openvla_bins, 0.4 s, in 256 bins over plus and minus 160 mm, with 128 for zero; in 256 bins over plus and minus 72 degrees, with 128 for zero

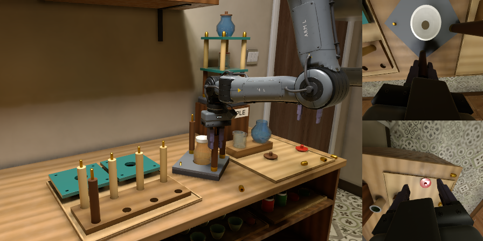R 582 -7 1334, -1 96 27, 78 18 -61, 72. L 120 85 1038, 0 96 27, 96 -8 28, 23. Base. Camera 1292, 1 -96 -27

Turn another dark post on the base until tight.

128 128 128 128 128 128 195 128 128 128 126 213 152 0 128 128 128
